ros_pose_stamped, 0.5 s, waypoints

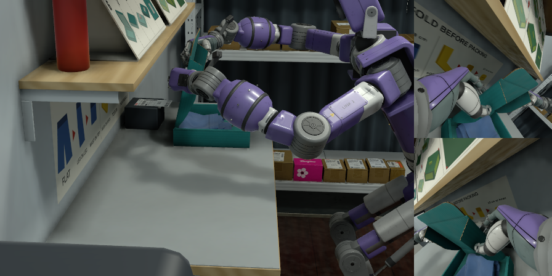R 646 -161 207, -4 88 -47, 99 10 10, 29, tips 16 24 124, 21 68 125, 4 69 126, -12 68 122. L 646 93 207, -13 -94 -32, -98 17 -10, 29, tips 16 -24 124, 21 -68 126, 4 -69 125, -12 -69 122. Base. Camera 468 1906 655, 6 -94 -33, -100 -7 1
right_pose: {position: {x: 0.6463, y: -0.1610, z: 0.2069}, orientation: {x: -0.554, y: -0.653, z: -0.377, w: 0.354}}
right_gripper: {position: 0.0292}
right_thumb: {thumb_x: 0.0159, thumb_y: 0.0242, thumb_z: 0.1245}
right_index: {index_x: 0.0210, index_y: 0.0682, index_z: 0.1254}
right_middle: {middle_x: 0.0037, middle_y: 0.0685, middle_z: 0.1258}
right_ring: {ring_x: -0.0124, ring_y: 0.0684, ring_z: 0.1220}
left_pose: {position: {x: 0.6463, y: 0.0933, z: 0.2072}, orientation: {x: 0.503, y: -0.640, z: 0.404, w: 0.418}}
left_gripper: {position: 0.0291}
left_thumb: {thumb_x: 0.0161, thumb_y: -0.0245, thumb_z: 0.1240}
left_index: {index_x: 0.0212, index_y: -0.0682, index_z: 0.1256}
left_middle: {middle_x: 0.0039, middle_y: -0.0689, middle_z: 0.1252}
left_ring: {ring_x: -0.0124, ring_y: -0.0688, ring_z: 0.1216}
base: {forward: 0.0000, left: 0.0000, turn_left: 0.000}

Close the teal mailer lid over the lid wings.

right_pose: {position: {x: 0.6407, y: -0.1609, z: 0.2049}, orientation: {x: -0.550, y: -0.655, z: -0.382, w: 0.350}}
right_gripper: {position: 0.0284}
right_thumb: {thumb_x: 0.0172, thumb_y: 0.0242, thumb_z: 0.1245}
right_index: {index_x: 0.0210, index_y: 0.0687, index_z: 0.1254}
right_middle: {middle_x: 0.0047, middle_y: 0.0681, middle_z: 0.1250}
right_ring: {ring_x: -0.0124, ring_y: 0.0685, ring_z: 0.1219}
left_pose: {position: {x: 0.6399, y: 0.0921, z: 0.2042}, orientation: {x: 0.500, y: -0.643, z: 0.408, w: 0.413}}
left_gripper: {position: 0.0278}
left_thumb: {thumb_x: 0.0157, thumb_y: -0.0254, thumb_z: 0.1248}
left_index: {index_x: 0.0212, index_y: -0.0679, index_z: 0.1256}
left_middle: {middle_x: 0.0039, middle_y: -0.0687, middle_z: 0.1251}
left_ring: {ring_x: -0.0124, ring_y: -0.0684, ring_z: 0.1216}
base: {forward: 0.0001, left: 0.0001, turn_left: 0.000}
